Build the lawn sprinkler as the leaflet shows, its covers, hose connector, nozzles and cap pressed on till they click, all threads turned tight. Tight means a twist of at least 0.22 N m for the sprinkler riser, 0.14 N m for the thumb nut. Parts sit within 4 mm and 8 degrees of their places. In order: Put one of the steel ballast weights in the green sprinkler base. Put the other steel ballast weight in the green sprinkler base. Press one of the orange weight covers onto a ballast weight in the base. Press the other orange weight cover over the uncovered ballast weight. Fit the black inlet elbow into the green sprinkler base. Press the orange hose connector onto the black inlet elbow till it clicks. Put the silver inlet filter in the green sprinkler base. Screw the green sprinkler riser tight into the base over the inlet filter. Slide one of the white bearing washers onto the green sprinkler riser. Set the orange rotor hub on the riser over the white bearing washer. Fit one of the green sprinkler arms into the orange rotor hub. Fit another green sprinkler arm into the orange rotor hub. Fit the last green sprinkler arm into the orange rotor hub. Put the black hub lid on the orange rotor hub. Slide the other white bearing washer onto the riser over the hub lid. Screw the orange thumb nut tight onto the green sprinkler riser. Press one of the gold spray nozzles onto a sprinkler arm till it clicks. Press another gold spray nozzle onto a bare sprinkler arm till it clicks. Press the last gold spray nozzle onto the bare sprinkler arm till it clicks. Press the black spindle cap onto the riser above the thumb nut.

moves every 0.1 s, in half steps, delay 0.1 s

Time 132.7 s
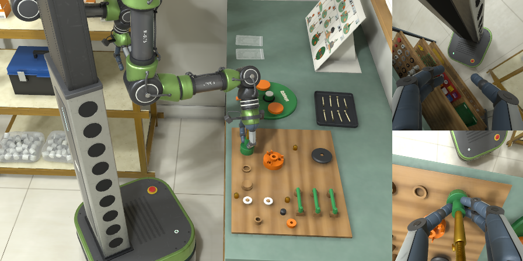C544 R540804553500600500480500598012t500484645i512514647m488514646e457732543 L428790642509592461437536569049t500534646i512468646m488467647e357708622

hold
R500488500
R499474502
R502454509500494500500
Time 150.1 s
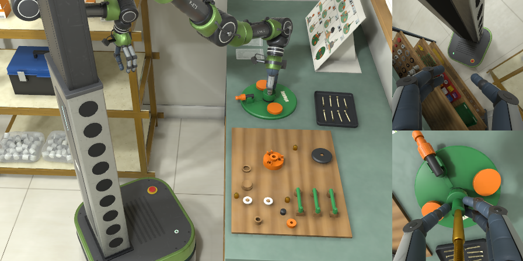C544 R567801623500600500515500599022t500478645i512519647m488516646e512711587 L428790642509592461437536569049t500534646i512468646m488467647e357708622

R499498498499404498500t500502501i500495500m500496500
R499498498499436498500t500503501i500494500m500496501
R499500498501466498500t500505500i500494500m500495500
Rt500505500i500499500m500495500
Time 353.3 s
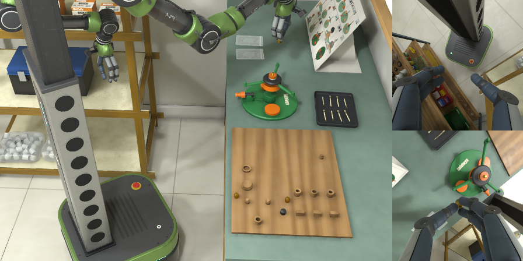C544 R575761648493599488438486423000t500492645i512510647m488507647e500722592 L409808649509592461437536569049t500534646i512468646m488467647e337724629

R499550498e501552502 L500552500e500554500
R499548498e501552502 L500550500e500554500
R499552498e501552502 L498552499e500554500
R499548498e501552502 L499548498e500554500
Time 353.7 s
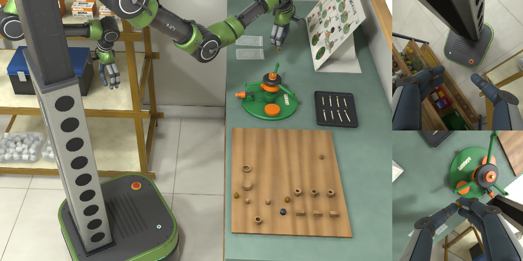C544 R576769648493599488438486423000t500492645i512510647m488507647e500731592 L409816649509592461437536569049t500534646i512468646m488467647e337733629

R498538499e503550503 L499540498e498552499
R498522499i500491496m500496499 L499524498
hold
hold
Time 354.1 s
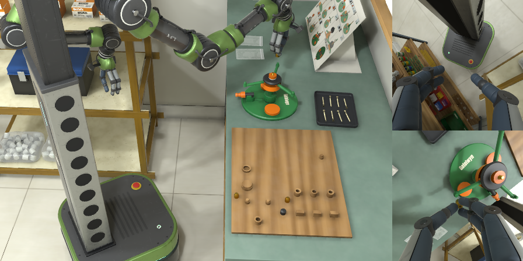C544 R576776648493599488438486423000t500492645i512510647m488507647e500739592 L409823649509592461437536569049t500534646i512468646m488467647e337741629

hold
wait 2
R499500498
hold
hold
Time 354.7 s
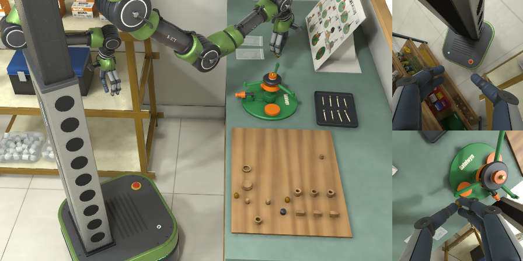C544 R576777648493599488438486423000t500492645i512510647m488507647e500739592 L409824649509592461437536569049t500534646i512468646m488467647e337741629

hold
R504514499492500506500
R509528498486502513500
R511526499486502513500
R505518497
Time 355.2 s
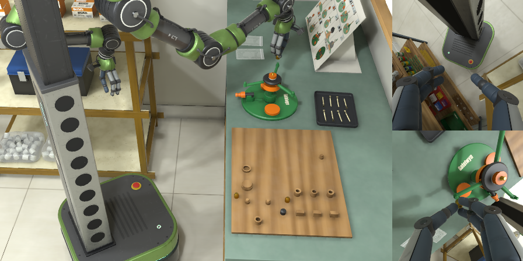C544 R576779648489598484438480424000t500492645i512510647m488507647e502737593 L409824649509592461437536569049t500534646i512468646m488467647e337741629

R501514498
R499518498
R498524499493500502500
R501528504486500505500
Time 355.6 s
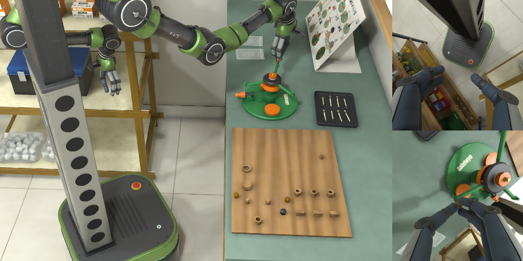C544 R577782648487597481438477425000t500492645i512510647m488507647e504735595 L409824649509592461437536569049t500534646i512468646m488467647e337741629

R502530507480500505500
R502530507478500506500t500504499i500493497m500498499
R501528504482500505500
R498524501484498504500
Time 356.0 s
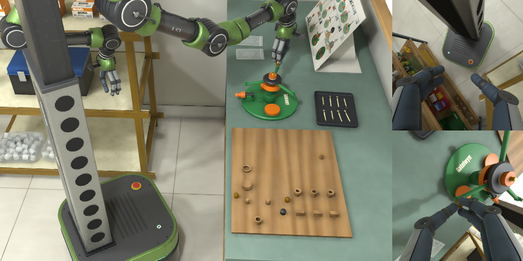C544 R578787649484594471439467428000t500492646i512510647m488507647e507729599 L409824649509592461437536569049t500534646i512468646m488467647e337741629

R496518499
Rt500505498i500492497m500497499
hold
hold
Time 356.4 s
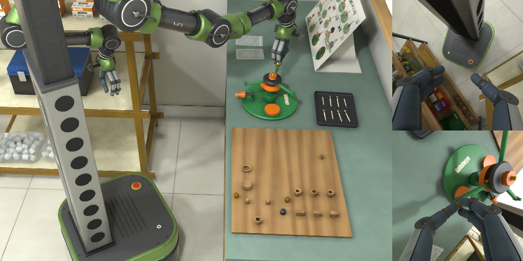C544 R577789650483592466440462429000t500492645i512510647m488507647e509723603 L408824649509592461437536569049t500534646i512468646m488467647e337741629

hold
R499514496498500501500
R499520496
R497524495
R495526495499500498500t500506497i500494498m500495498
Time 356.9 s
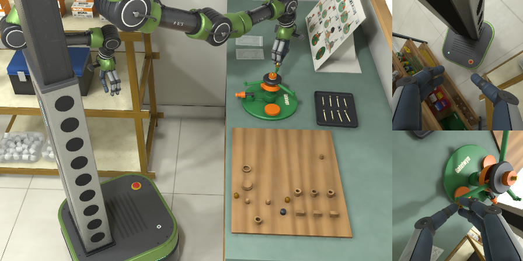C544 R578789650482592465440461429000t500493645i512510647m488507647e510721604 L408824649509592461437536569049t500534646i512468646m488467647e337741629

R495528495
R496532493
hold
hold
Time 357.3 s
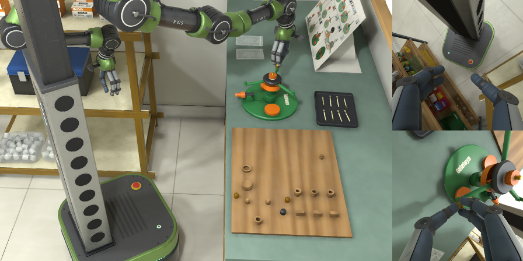C544 R577791650484592464440462430000t500494644i512512647m488508647e510720604 L408824649509592461438536569049t500534646i512468646m488467647e337741629

hold
hold
hold
hold
